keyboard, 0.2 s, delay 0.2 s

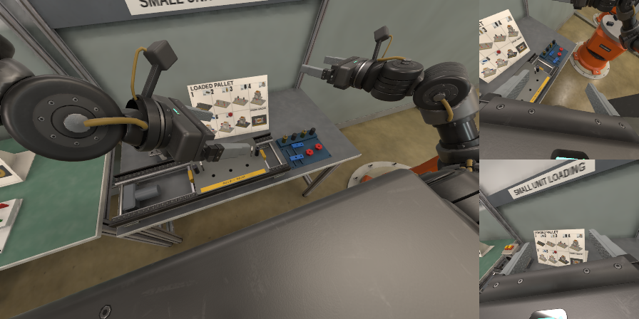R 245 264 525, -61 20 77, 79 8 61, 110. L -33 235 217, 63 61 48, 64 -5 -77, 110. Base. Camera 739, 0 84 54, 100 0 0

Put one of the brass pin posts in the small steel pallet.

R> d3 f64 w17 k5 e8 l1
